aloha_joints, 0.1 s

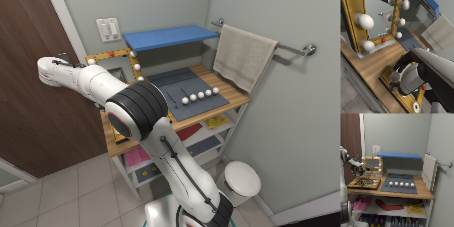R joints -35 30 71 -70 104 70, 651 248 89, 0 -1 -100, 45 -89 1, 49, tips 22 31 177, 34 101 178, 9 101 178, -14 58 86, -31 57 78. Torso joints 335. Base. Head -20 45. Camera 18 130 584, 67 -24 -71, -34 -94 0
[-0.610, 0.531, 1.232, -1.215, 1.818, 1.223, 0.36, 0.022, 0.031, 0.177, 0.034, 0.101, 0.178, 0.009, 0.101, 0.178, -0.014, 0.058, 0.086, -0.031, 0.057, 0.078, 0.335, 0.000, 0.000, 0.000, -0.342, 0.784]

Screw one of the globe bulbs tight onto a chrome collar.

[-0.607, 0.465, 1.330, -1.163, 1.657, 1.189, 0.36, 0.022, 0.031, 0.177, 0.034, 0.101, 0.178, 0.009, 0.101, 0.178, -0.014, 0.056, 0.090, -0.030, 0.056, 0.083, 0.335, 0.000, 0.000, 0.000, -0.341, 0.784]
